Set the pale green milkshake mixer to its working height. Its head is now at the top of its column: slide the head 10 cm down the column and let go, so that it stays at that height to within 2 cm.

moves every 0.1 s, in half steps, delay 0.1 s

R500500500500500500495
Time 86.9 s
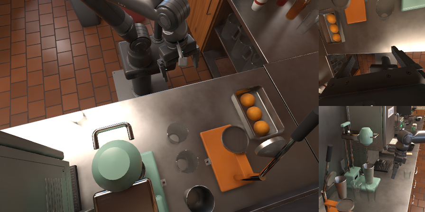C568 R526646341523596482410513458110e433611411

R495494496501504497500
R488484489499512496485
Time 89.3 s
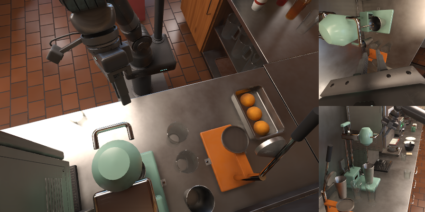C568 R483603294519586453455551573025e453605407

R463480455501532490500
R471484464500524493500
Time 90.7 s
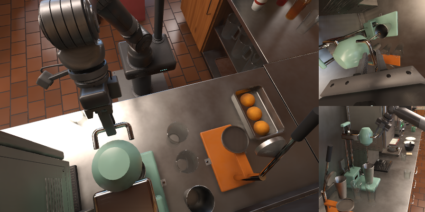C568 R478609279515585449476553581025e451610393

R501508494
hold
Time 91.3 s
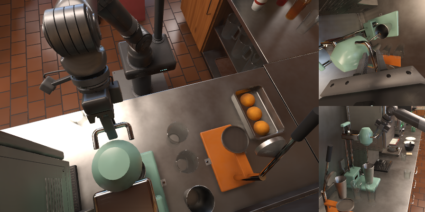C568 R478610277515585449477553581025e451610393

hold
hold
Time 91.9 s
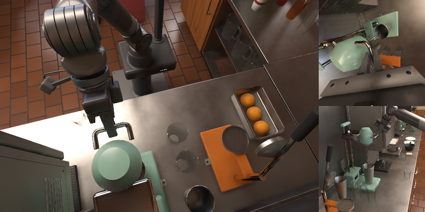C568 R478611278515585449476553581012e450610393

R501554502
R499568503
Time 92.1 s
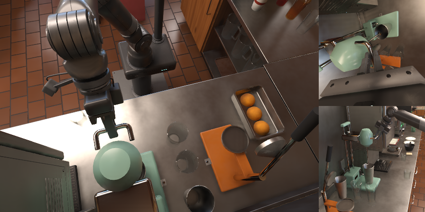C568 R478614277515584448476554581012e450609395

R499574503
R499574503
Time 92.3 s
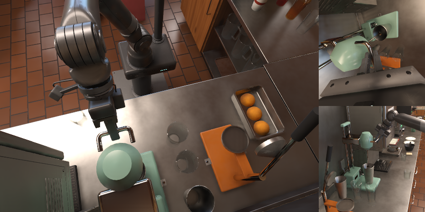C568 R478621277515584448476554581012e449608398

R499566503
R499556503e500496514
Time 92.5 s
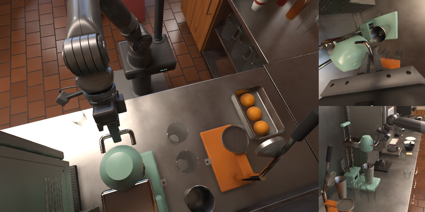C568 R478628277515584448476554581012e448608401

R499544503
R499534503
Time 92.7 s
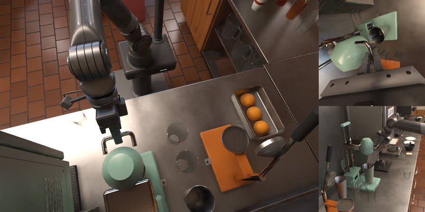C568 R478633277515584448476554581012e448608403

R499520503
hold
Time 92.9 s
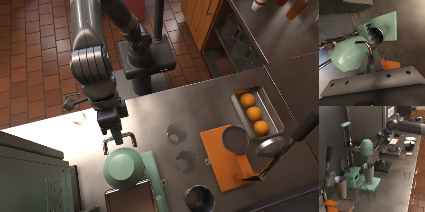C568 R478636277515584448476554581012e448607403

hold
R500500500500500500500
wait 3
R500500500500500500512
hold
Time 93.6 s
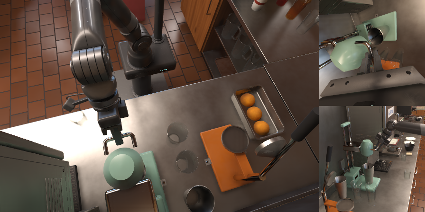C568 R478636277515584448475554580012e447607404

hold
hold
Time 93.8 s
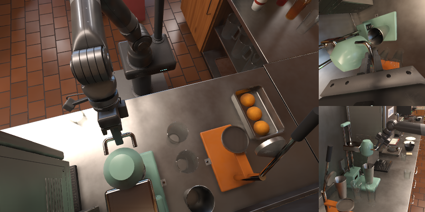C568 R478636277515584448475554580016e447607404

hold
hold
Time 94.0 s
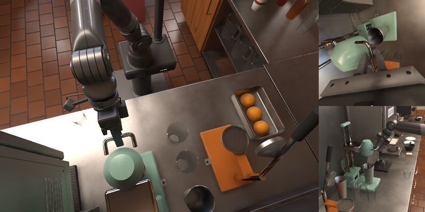C568 R478636277515584448475554580024e447607404

R499494506
R495478515502502499500
R491462530503502498540
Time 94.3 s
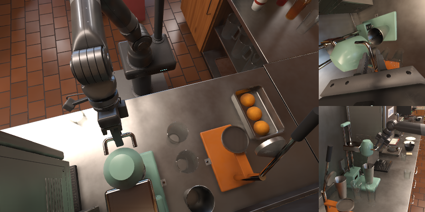C568 R478635277515584448475554580024e448607404

R486448548502502499540
R481442565500500500540
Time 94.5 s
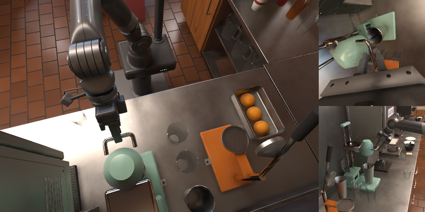C568 R477632280515585449476553581024e448606406

R480446575500500500540e506486568
R479458574500500500540e490494562
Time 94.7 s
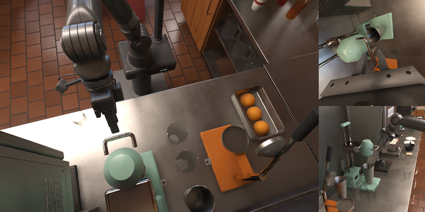C568 R475625287515585449477553581035e450604412

R481470563500500500540
R488482544500500500540
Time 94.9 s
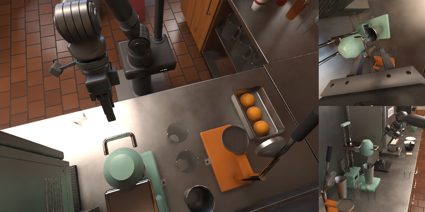C568 R473621295515585449477553581053e450603419

R494492520502500499540
R499498506502500499540
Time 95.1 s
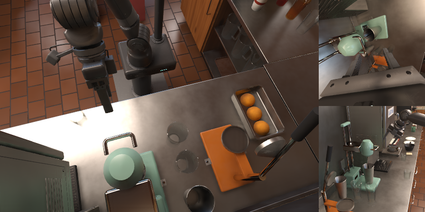C568 R471619300515584449477554581069e448603424

R500500500500498500532
hold
